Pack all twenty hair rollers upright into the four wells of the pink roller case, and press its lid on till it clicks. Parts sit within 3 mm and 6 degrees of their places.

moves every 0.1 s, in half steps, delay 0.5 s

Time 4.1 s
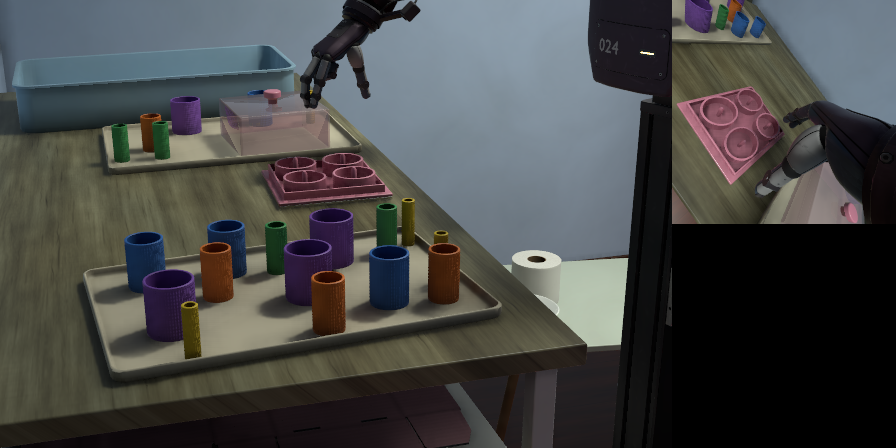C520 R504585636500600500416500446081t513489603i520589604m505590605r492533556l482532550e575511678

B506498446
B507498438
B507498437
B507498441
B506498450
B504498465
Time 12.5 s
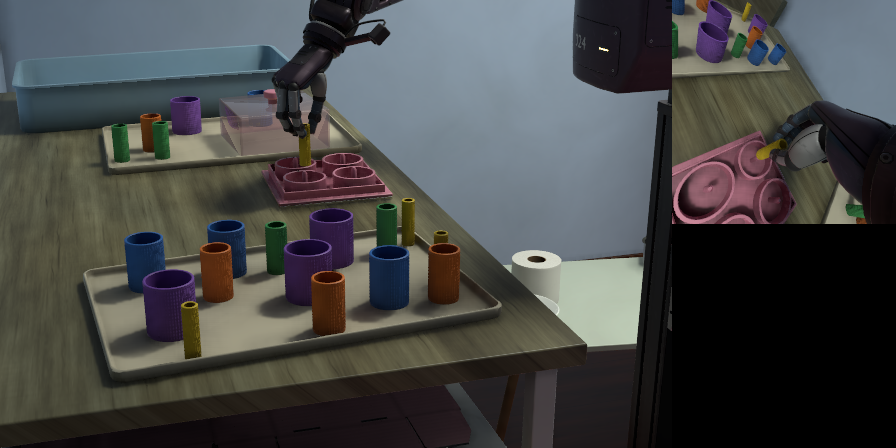C520 R492589604500600500426500433009t514528604i521549605m506550605r492535547l482535543e545541676

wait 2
R500502500
R500506500501500502500
R501510502
R500510500501500502500
R500510500
R501510497
R502512499
R502512499
R501510497
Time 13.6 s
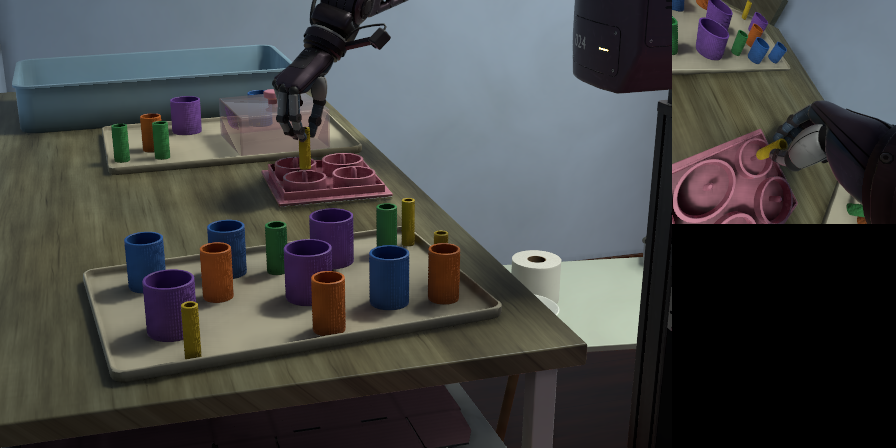C520 R492591605499600500426499433009t514528604i521549605m506550605r492535547l482535543e546541677

R501510497
R501510497
R502512499
R502512499
R501510497
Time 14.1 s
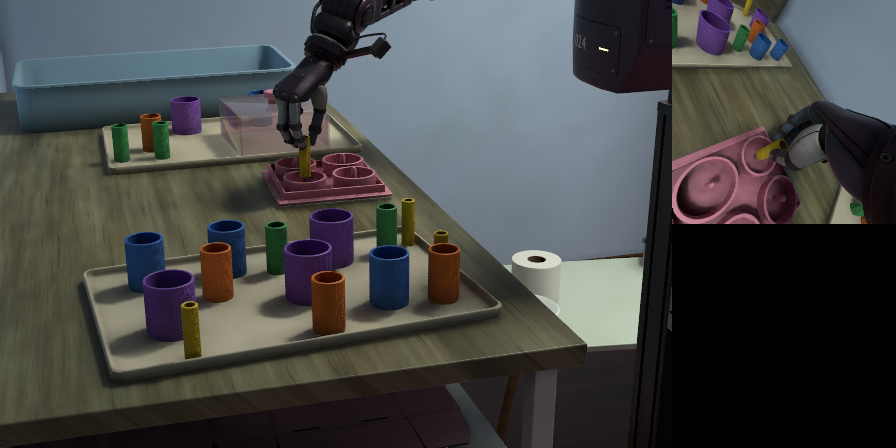C520 R492593605499600500426499433009t514528604i521549605m506550605r492535547l482535543e546542676

R501510497
R501510497
hold
hold
hold
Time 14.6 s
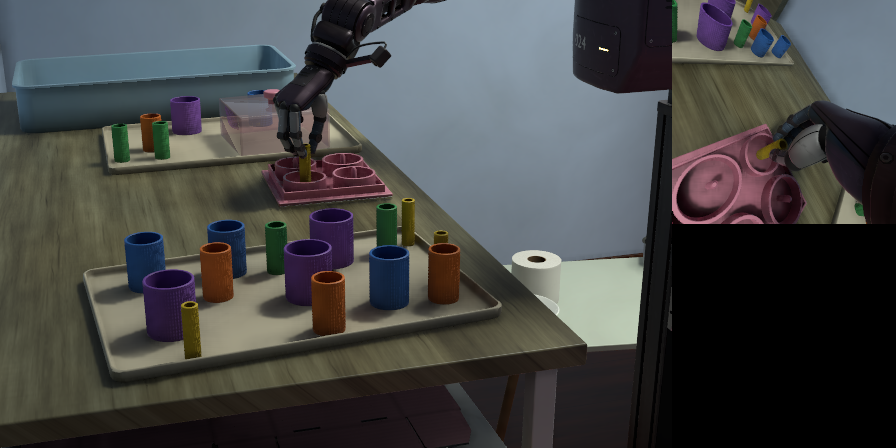C520 R492597605499600500426499433009t514528604i521549605m506550605r492535547l482535543e546543676

R500500500t500507499i499496499m499496499
R500502500t500501500i500499500m500499500
Rt500498500i500502500m500502500
Rt500497500i500504500m501504500
R501500497t500493500i500509500m500509500r500500501l500499501
Rt500492500i500509500m500509500r500498503
